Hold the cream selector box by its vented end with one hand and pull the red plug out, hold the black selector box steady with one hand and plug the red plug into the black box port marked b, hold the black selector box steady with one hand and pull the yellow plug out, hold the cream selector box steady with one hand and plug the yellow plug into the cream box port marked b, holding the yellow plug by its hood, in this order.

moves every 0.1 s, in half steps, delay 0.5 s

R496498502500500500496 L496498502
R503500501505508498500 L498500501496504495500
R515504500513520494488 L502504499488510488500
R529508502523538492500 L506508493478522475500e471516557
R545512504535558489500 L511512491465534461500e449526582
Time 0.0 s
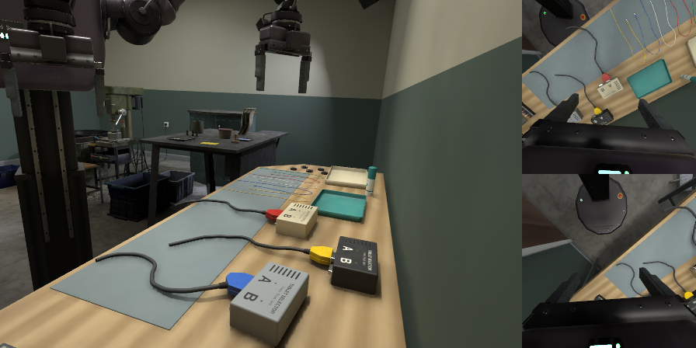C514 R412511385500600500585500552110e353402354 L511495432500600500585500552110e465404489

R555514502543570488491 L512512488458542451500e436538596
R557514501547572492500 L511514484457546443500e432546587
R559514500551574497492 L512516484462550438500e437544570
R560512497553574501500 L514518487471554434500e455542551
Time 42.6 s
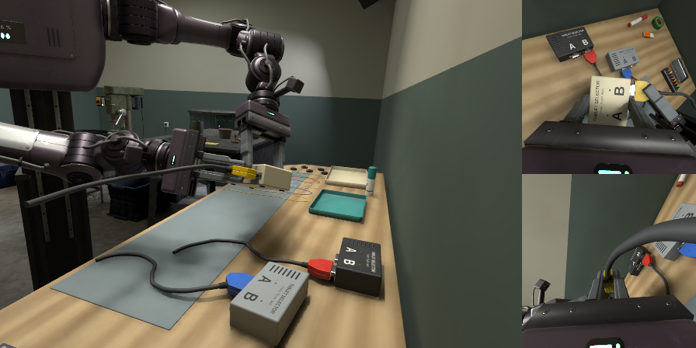C514 R493530375598508483487593466015e355510358 L502534392504584446421470447069e481456500

R501498513 L480492489495510502500
R495496504 L486492493496508502500
R490496498 L491494495498504501500
R492496497 L495496498500502500500
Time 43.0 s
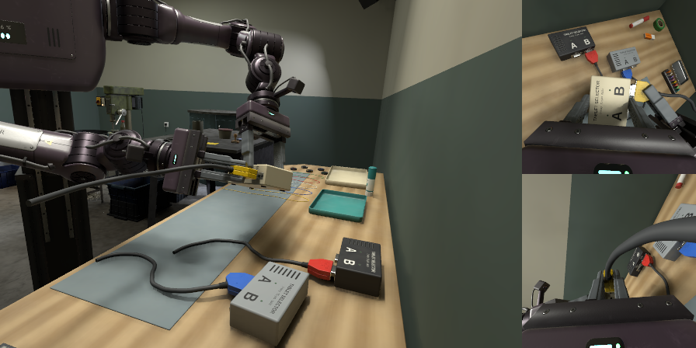C514 R493531376598508481486593466015e356510359 L502534392504584446422469445069e481456500

hold
hold
R487496495
R478494490
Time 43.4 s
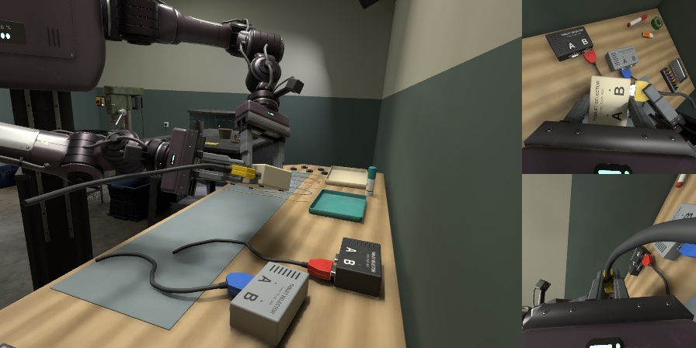C514 R492530376598508483487593466015e355510358 L501534392503584446421469447069e481456500

hold
R493498499
hold
hold
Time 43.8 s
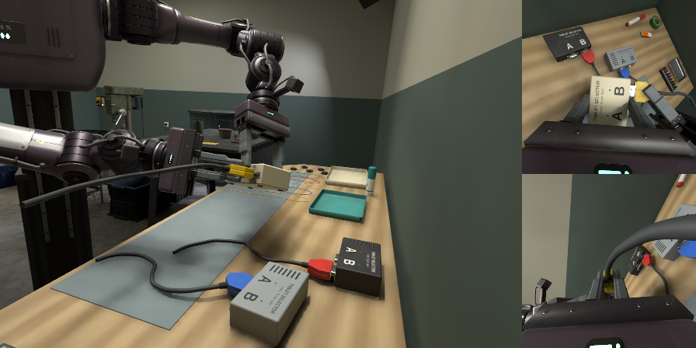C514 R492530375598508484487593466015e354510357 L501534391502584446421469448069e481456499

hold
hold
R502500505
R511502510499498503500
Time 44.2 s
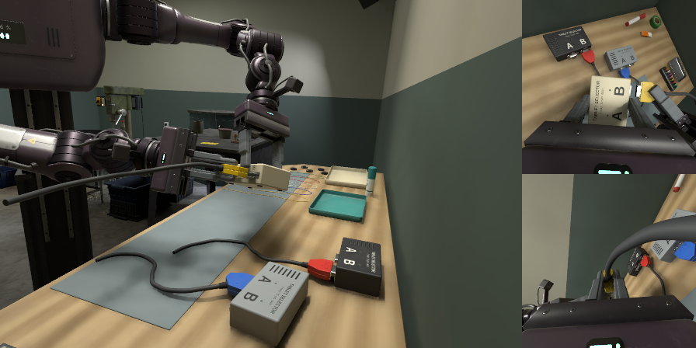C514 R489530374598508483487593466015e352510356 L501534391502584446421469448069e481456499

R511502510
R504500505500500500500
R502502505
R506502508 L493494499
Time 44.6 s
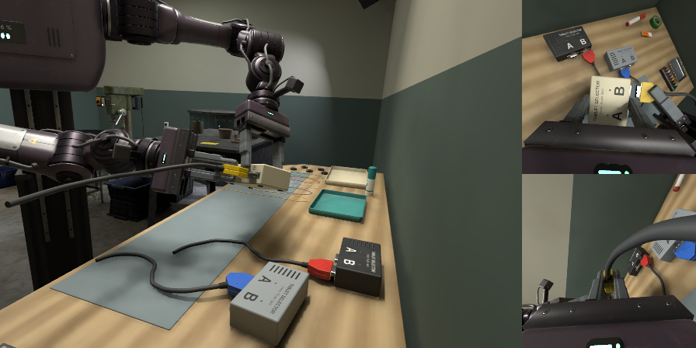C514 R489530374598508483487593466015e352510356 L501534391502584446421469448069e481456499

R508502512 L489492494496502502500
R507500516 L483492490494504505500
R510500522 L476490486492506508500
R511500526 L474488485
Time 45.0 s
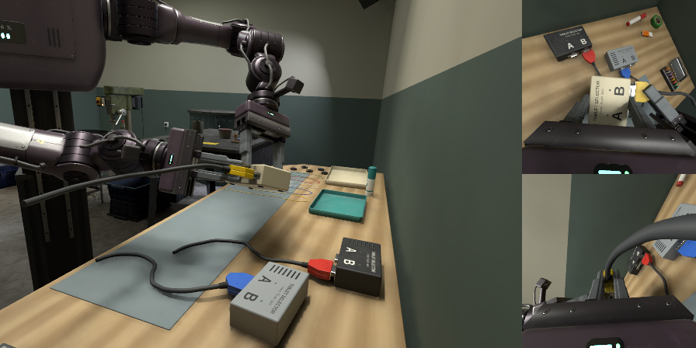C514 R492530375598508484487593466015e354510357 L501534391503584446421469448069e481456499

R511500526 L471488484
R510500522 L473490484
R505498515 L479490487
R500498509 L485492491495510502500
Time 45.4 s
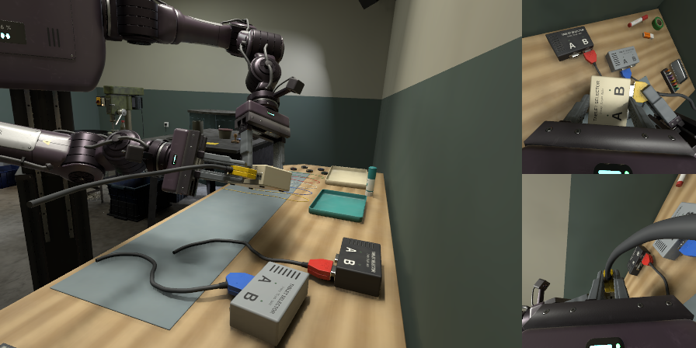C514 R493531376598508482486593465015e356510359 L501534392503584446422468446069e481456499

R492498501 L491492495497508499500
R487496495 L497494497499504498500
R489496494
L502496504
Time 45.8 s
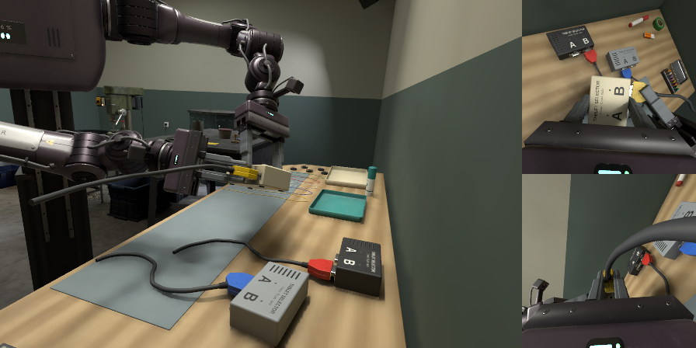C514 R493531376598508482486593465015e356510360 L501534392504584446422468445069e481456499

hold
hold
R497500499
R501502502500500500523
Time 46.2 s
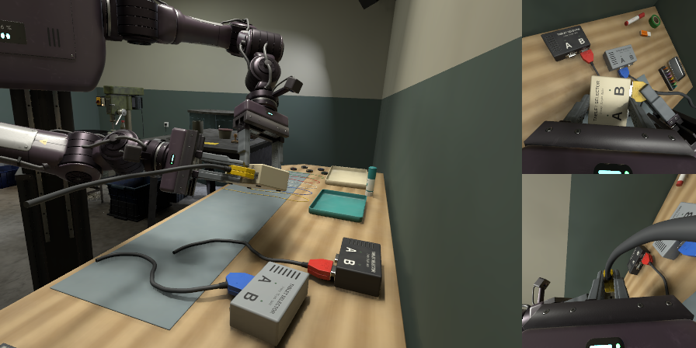C514 R492530376598508484486593466015e355510358 L500534391501584446420468449069e481456499

R500502500
L498496501
R496500500
hold
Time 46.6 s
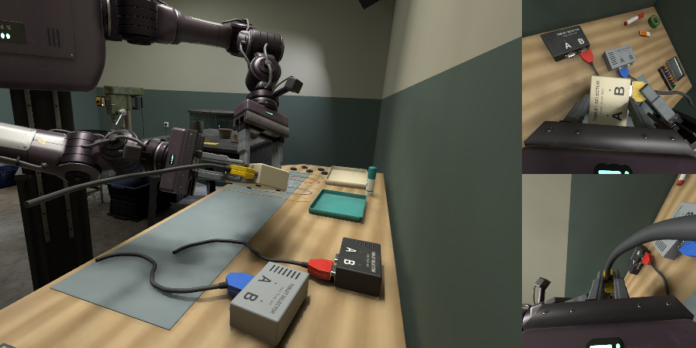C514 R492530376598508484487593466015e354510358 L500534391501584445420468449069e481456499

hold
hold
R486496504
R472496506
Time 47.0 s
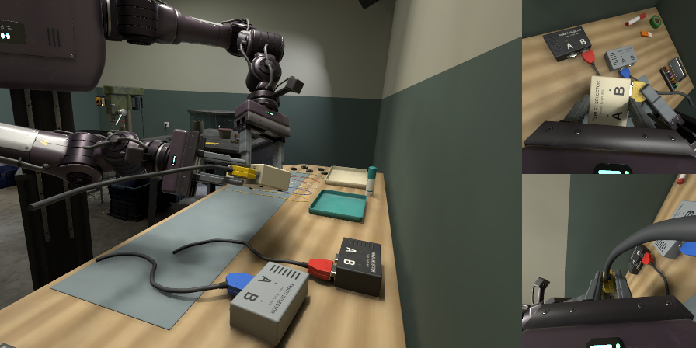C514 R493531376598508484487593466022e355510358 L501534391502584446420469448069e481456499

R449494508
R430484509 L497496503499502498500
R422458513 L504500509503512497500
R425430514e452486462 L514504518506524493500
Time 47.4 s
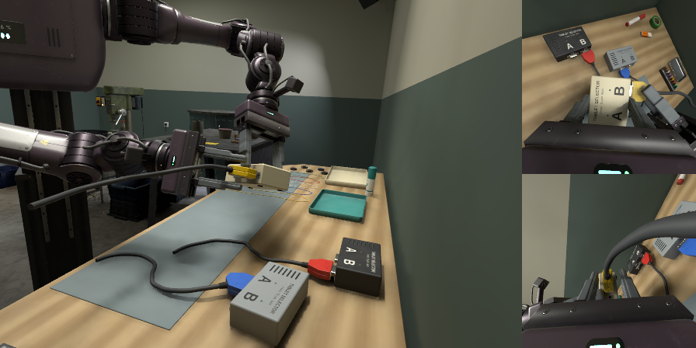C514 R492531376598508484487593466038e355510358 L501534391502584446421469448069e481456499

R435414511e463478462 L527510527510538487500
R449412508 L536514537513548485500
R463432505 L539516539513554485500
R476456504 L540514541512554484500
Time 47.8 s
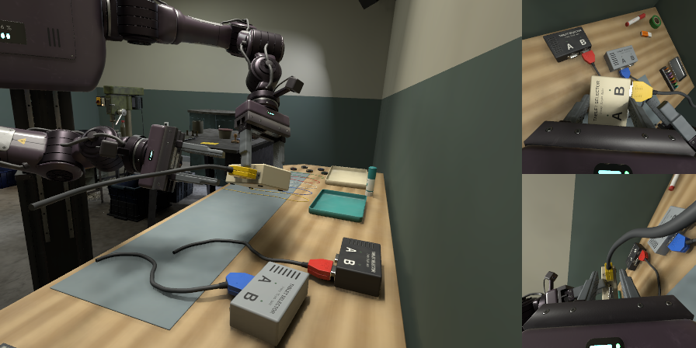C514 R480529378598509484486593466038e347511354 L501534392502584446419470449069e481456500

R488476503 L538514540514554483500
L538516542514554483500
L540526541514554483500
L539540538512550484500
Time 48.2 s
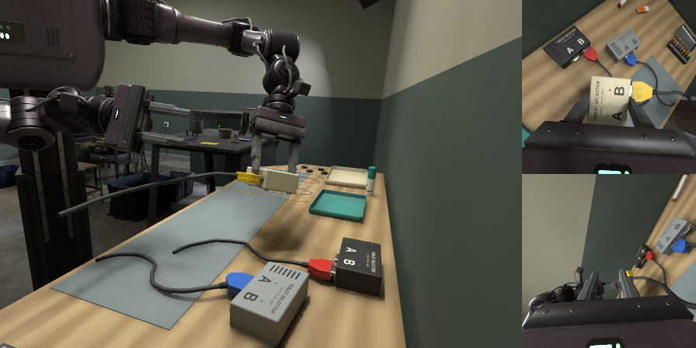C514 R467511380598509484486593466038e337507347 L508537398494589454405481475069e483456497

L526562528510536489500
L514578516506520493500
L503578507503508497500
L497566503
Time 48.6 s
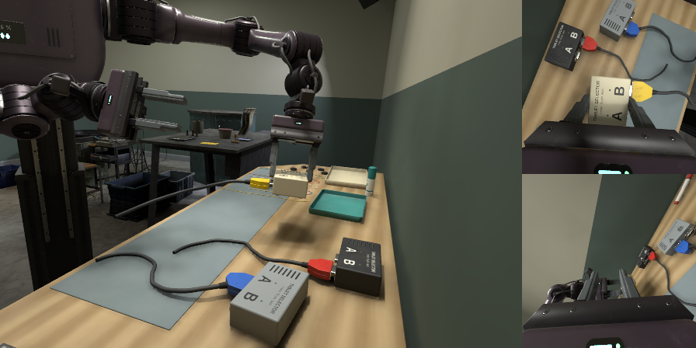C514 R466507380598509484486593466038e335506345 L518542407489594467401494516069e486456492

L496542502
L496520500499500498519
L496506502
L496498502500500500500
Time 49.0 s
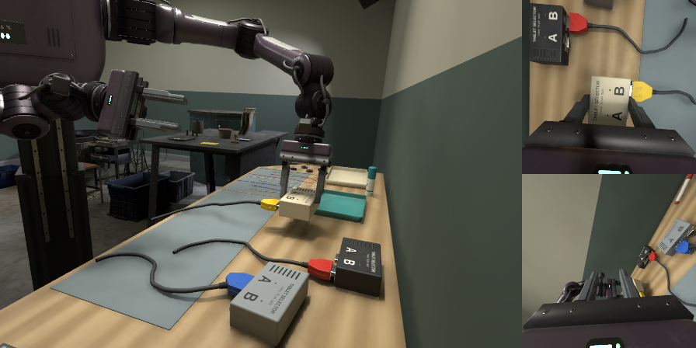C514 R466507380598508484486593466038e335506345 L524557412489596476408500539069e489458485

hold
hold
hold
hold
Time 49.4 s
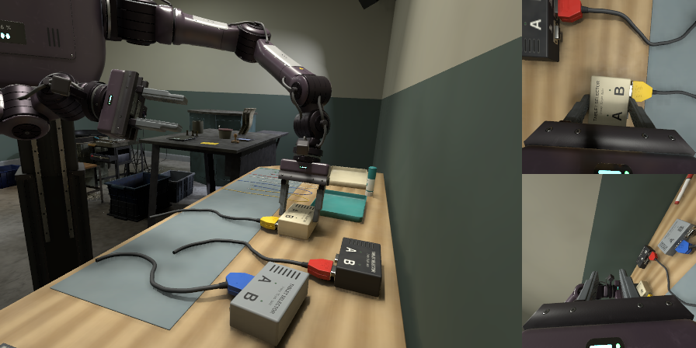C514 R466507380598508484486593466038e335506345 L523566412490596476408500539069e490461481

hold
L496480502
L496460502
L498432501
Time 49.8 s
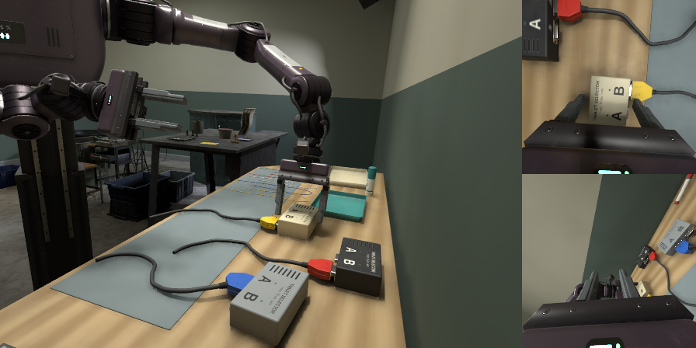C514 R466507380598508484486593466038e335506345 L523566412490596476408500539088e490461481

L497414499
L496424502
L496450502
L497476499
hold
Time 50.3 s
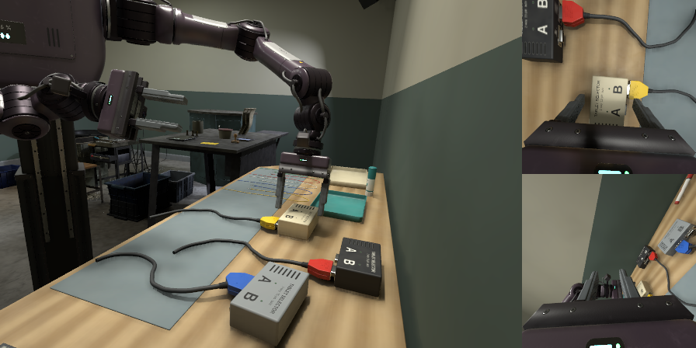C514 R466507380598508484486593466038e335506345 L523560412490597476408500539088e490460483

hold
L496498502
hold
hold
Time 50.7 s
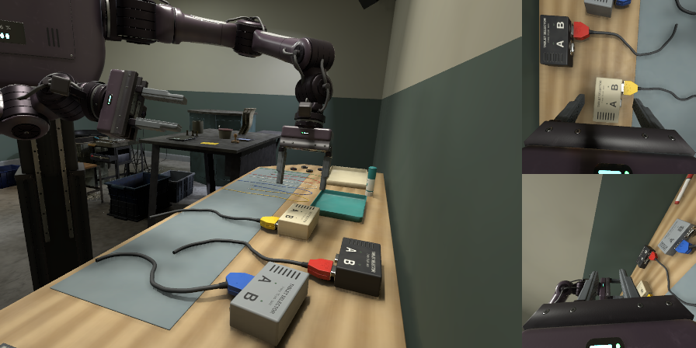C514 R465507381598508484487593466038e335506345 L523546412490596476408500539088e488457487

hold
hold
hold
hold
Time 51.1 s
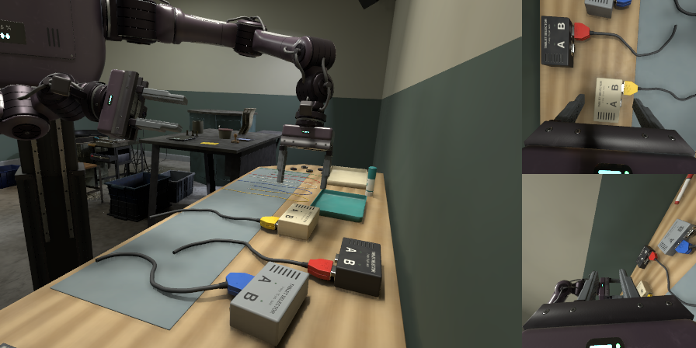C514 R466507380598508484486593466038e335506345 L523546412490596476408500539088e488457487

hold
hold
hold
hold
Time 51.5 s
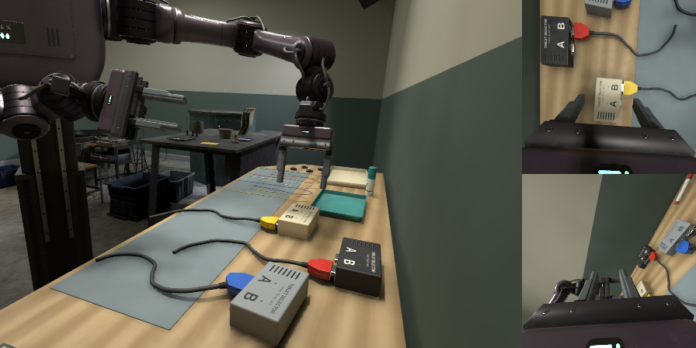C514 R466507380598508484486593466038e335506345 L523546412490596476408500539088e488457487

hold
hold
hold
hold
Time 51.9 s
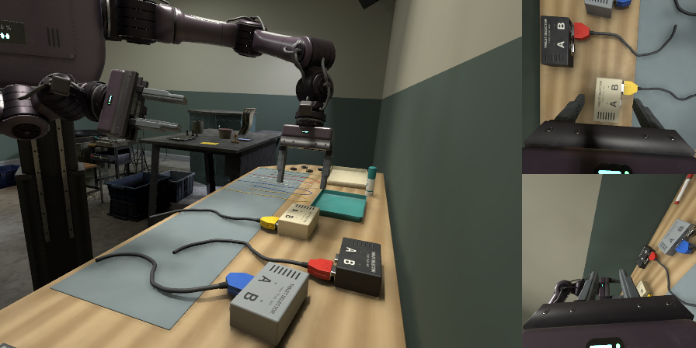C514 R466507380598508484486593466038e335506345 L523546412490596476408500539088e488457487

done
